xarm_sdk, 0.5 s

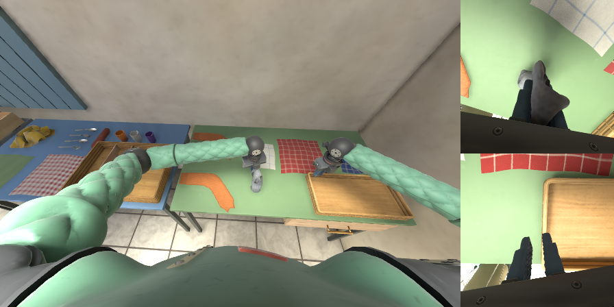R 540 -458 972, 0 0 -100, 18 -98 0, 16. L 583 -135 945, 2 -12 -99, 23 -97 12, 14. Base. Head 0 52. Camera 137 -6 1667, 61 0 -79, 0 -100 0
right.set_servo_cartesian([540.1, -458.4, 972.4, 179.9, -0.2, 10.3])
right.set_gripper_position(124)
left.set_servo_cartesian([583.3, -134.7, 945.0, 173.3, 0.4, 13.6])
left.set_gripper_position(108)
base.move(0.0, 0.0, 0.0)
head.move(0.0, 52.0)

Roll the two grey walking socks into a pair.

right.set_servo_cartesian([540.1, -458.4, 972.2, 179.9, -0.2, 10.3])
left.set_servo_cartesian([582.1, -177.5, 901.1, 162.2, 0.0, 10.0])
left.set_gripper_position(77)
base.move(0.0, 0.1, 0.0)
